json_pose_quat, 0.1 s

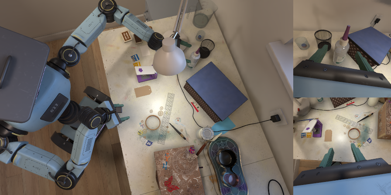R 392 149 221, 30 49 -82, 84 -53 -1, 55. L 509 626 144, 83 37 -41, 40 -91 0, 88. Camera 573 52 1099, -14 23 -96, 86 51 0
{"right": {"position": [0.392, 0.149, 0.221], "rotation": [0.148, -0.836, -0.459, -0.263], "gripper": 0.055}, "left": {"position": [0.509, 0.626, 0.144], "rotation": [0.111, -0.823, -0.174, -0.529], "gripper": 0.088}}

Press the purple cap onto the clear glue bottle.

{"done": true}
